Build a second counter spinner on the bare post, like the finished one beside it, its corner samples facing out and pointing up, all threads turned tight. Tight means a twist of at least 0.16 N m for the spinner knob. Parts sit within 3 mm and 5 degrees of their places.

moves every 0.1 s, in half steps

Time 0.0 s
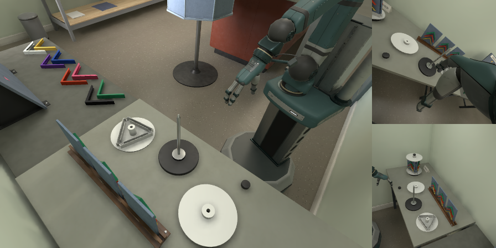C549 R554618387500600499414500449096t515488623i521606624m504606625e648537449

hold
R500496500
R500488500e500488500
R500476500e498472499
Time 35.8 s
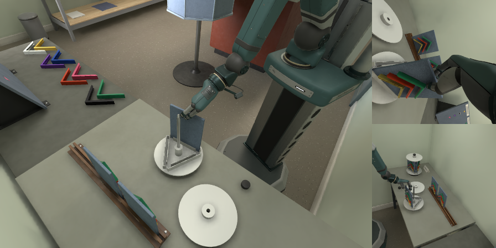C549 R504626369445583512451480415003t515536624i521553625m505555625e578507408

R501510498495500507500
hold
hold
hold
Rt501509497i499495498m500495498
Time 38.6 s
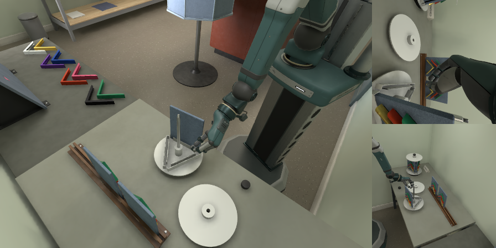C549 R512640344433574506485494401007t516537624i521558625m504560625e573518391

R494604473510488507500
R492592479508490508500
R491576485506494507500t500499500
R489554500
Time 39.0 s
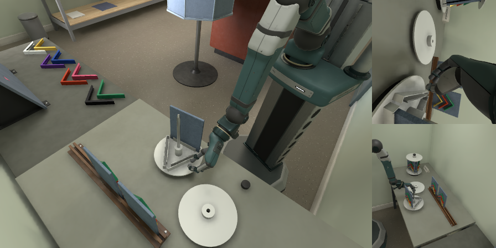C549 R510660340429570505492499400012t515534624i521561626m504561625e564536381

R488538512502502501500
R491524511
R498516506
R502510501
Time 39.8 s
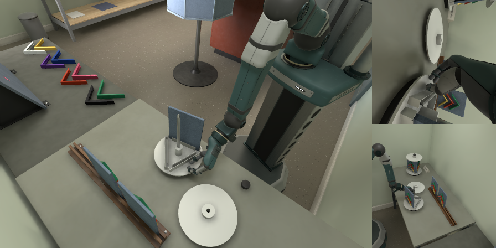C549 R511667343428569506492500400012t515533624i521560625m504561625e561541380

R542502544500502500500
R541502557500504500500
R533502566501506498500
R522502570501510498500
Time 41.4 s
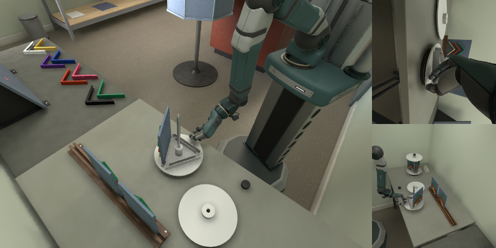C549 R513665380431569522469500405013t515533624i521560626m504561625e552538395

R507484509i500500499
R506490507
R501496503
hold
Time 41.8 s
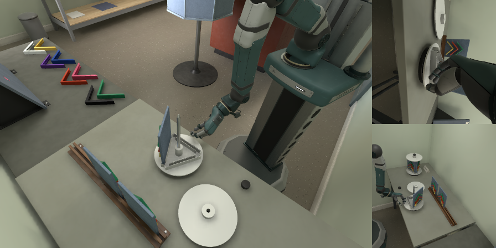C549 R515663381432569522469500405012t515533624i521560625m504561625e553535396

hold
R511496511t500492500i500508500m500508500
R520490519500502500500
R515484511499502497500
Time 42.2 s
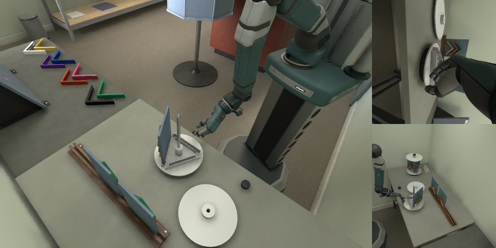C549 R517662384432570523468500405025t515527624i521567625m504567625e554534397

R504482491499500497500
R489478460498496495500
R478472434495494491500
R470466418494494489500
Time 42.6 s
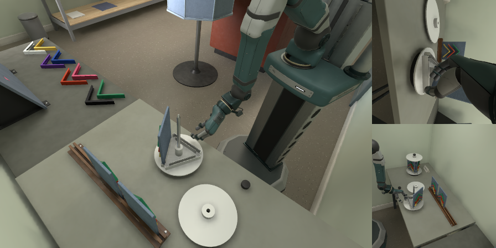C549 R514656373435574519471499404028t515525624i521568625m504569625e559528396

R465462409495494487500
R461460409495496487500
R457460412495500487500
R451458412493502486500
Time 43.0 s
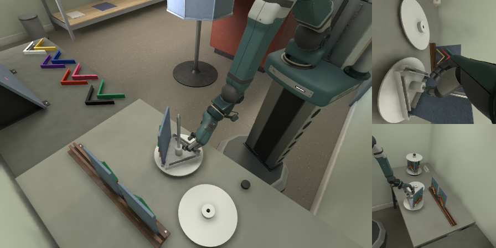C549 R506649356441579516472499404028t515525624i521568625m504569625e566522394

R445458415492504488500
R440458422492506488500
R434458430493510486500
R426458440493512486500
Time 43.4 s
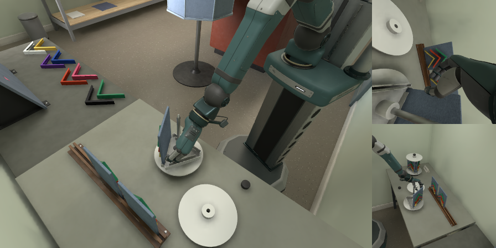C549 R491639337452587515466497406028t515525624i521568625m504569625e567523392

R418456447492514488500
R413454460489518489500
R410454472489520491500
R406454481491520492500
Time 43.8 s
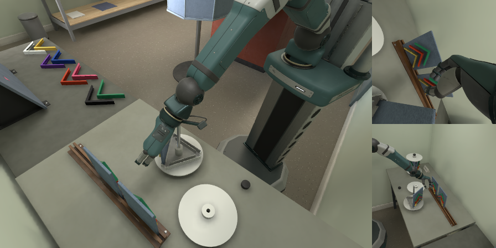C549 R472629329462591514453494412028t515525624i521568625m504569625e562529390

R404456490490520493500
R404456500489520495500
R411458505488520497500
R424468509489516500500
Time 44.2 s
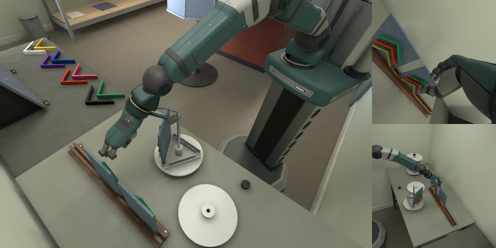C549 R452620329469594512440490421028t515525624i521568625m504569625e554539391

R444484509493512501500
R465506507496508500500
R483522504
R495518502
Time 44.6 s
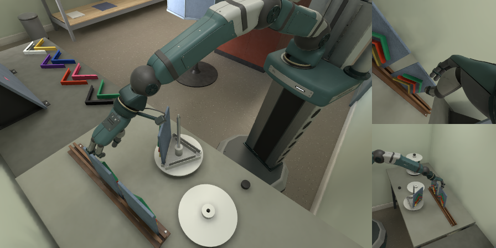C549 R446622330470595511436488424028t515525624i521568625m504569625e550546391

R497506501
hold
hold
B501500500
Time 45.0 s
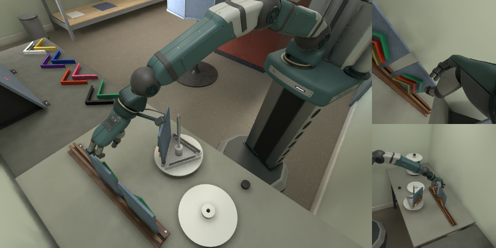C549 R445622330469594511436488424028t515525624i521568625m504569625e550547391

B509500500
B522500500
B530500500
B527500500
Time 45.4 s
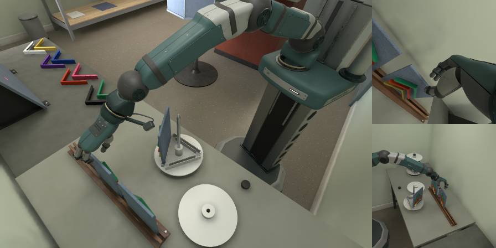C549 R437623325469595511436488424028t515525624i521568625m504569625e543547387

hold
hold
hold
hold
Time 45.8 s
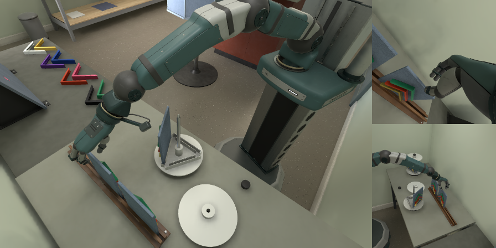C549 R436622325469594511436488424028t515525624i521568625m504569625e540547385

hold
hold
hold
R500512500t500505500i500496500m500495500
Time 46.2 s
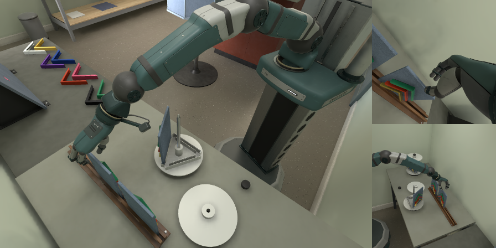C549 R436622324469594511436488424028t515525624i521568625m504569625e540547385

R500526500
R500532500t500505500i500496500m500495500
R500534500t500504500i500496500m500495500
R500530500t500504500i500496500m500495500
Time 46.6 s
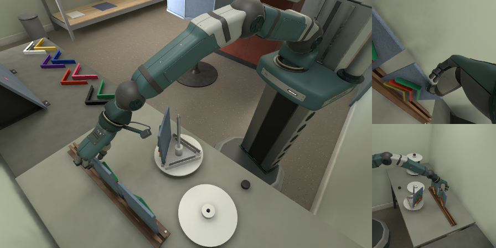C549 R436630324469594511436488424016t515531624i521563625m504562626e539550384

R502524501t500504500i500496500m500495500
R500514500t500504500i500496500m500495500
R500508500t500504500i500496500m500495500
Rt500504500i500496500m500495500
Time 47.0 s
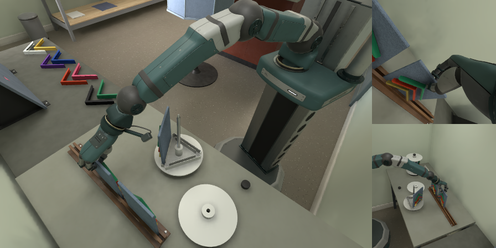C549 R436633324469594511436488424007t515535624i521558625m504557626e539552384

Rt500499500i500496500m500499499
Rt500499500i500495500m500500499
Ri500495500
hold
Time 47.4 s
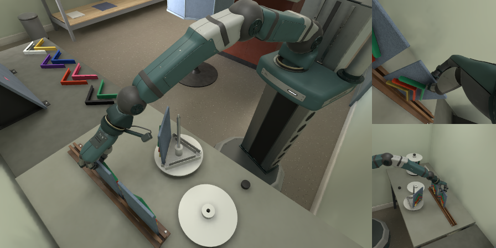C549 R436633324469594511436488424007t515534625i521554626m504556625e539552384

Rt501509497i499497498m500498499
Rt502516494i499493496m500495498
Rt502522492i499490495m500494497
Rt502519493i499489495
Ri499488495
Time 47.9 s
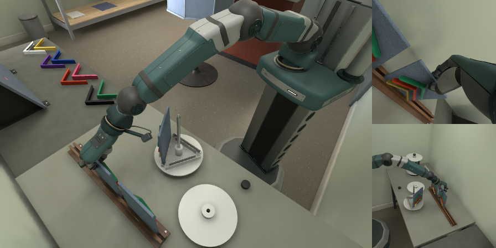C549 R436633324469594511436488424003t515537624i520554625m504555625e539552384

Rt502517494
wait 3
R500486500
R500472500
R500458500
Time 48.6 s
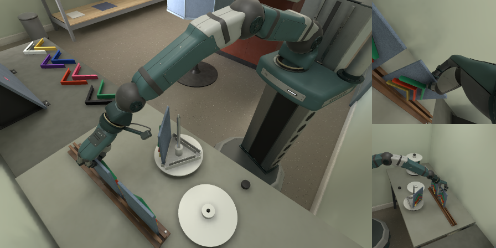C549 R436629324469594511436488424003t515537624i520554625m504555625e539550384

R500450500
R502454501
R500464500
R500482500
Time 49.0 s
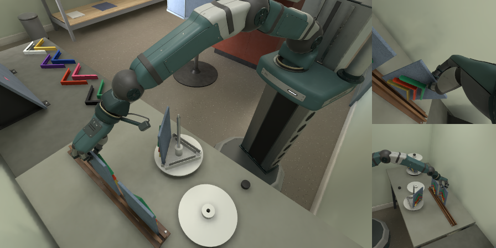C549 R436620324469594511436488424003t515537624i520554625m504555625e541546385

hold
R499498502
hold
hold
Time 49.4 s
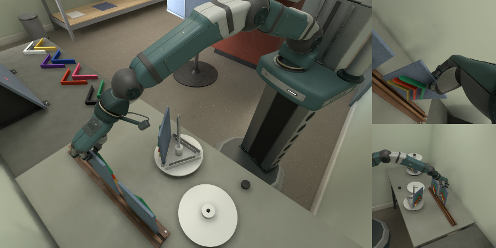C549 R436620325469594511436488424003t515537624i520554625m504555625e541546385

hold
B496500500
B485500500
B473500500
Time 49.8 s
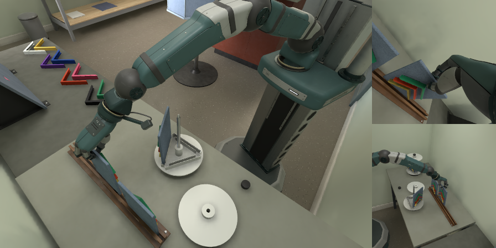C549 R439621326469595511436488424003t515537624i520554625m504555624e543546387

B470500500
B480500500
hold
hold
